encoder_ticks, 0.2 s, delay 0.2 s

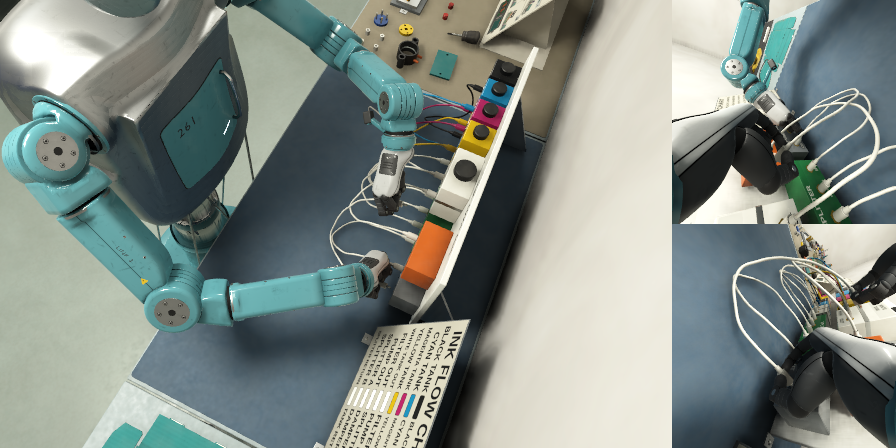R joints 45 16 -46 73 60 -56 -70, 561 -57 47, 42 0 -91, 0 100 0, 1, tips 18 34 107, 19 57 107, 6 45 62. L joints 45 23 -38 98 57 -73 -54, 521 75 157, 42 0 -91, 0 100 0, 1, tips 18 -34 106, 19 -57 107, 7 -45 63. Torso joints 392. Base. Camera 571 -446 1088, -14 41 -90, 90 43 6
2559,2235,1530,2874,2728,1412,1254,1,18,34,107,19,57,107,6,45,62,2557,2312,1612,3162,2701,1218,1431,1,18,-34,106,19,-57,107,7,-45,63,392,0,0,2048

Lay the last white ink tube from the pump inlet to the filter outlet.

2567,2225,1530,2852,2733,1416,1242,0,19,42,104,21,47,102,6,45,62,2557,2312,1612,3162,2701,1217,1431,0,18,-41,104,20,-48,101,7,-45,62,392,0,0,2048
